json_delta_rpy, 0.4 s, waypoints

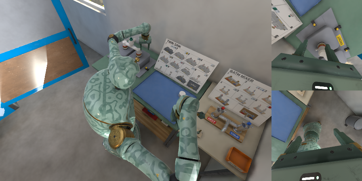R 365 -189 380, 0 0 -100, 0 -100 0, 110. L 314 610 258, -1 0 -100, -100 9 1, 60. Base. Camera 141 -413 1067, 4 56 -83, 99 -10 -3

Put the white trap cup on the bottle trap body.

{"right": {"position": {"x": 0.2, "y": 0.1, "z": 0.2}}, "left": {"position": {"x": 82.6, "y": -113.3, "z": -47.6}, "rotation": {"roll": -0.4, "pitch": 0.0, "yaw": 0.1}, "grip": 0.60}, "base": {"forward": 0.0, "left": -0.1, "turn_left": 0.0}}
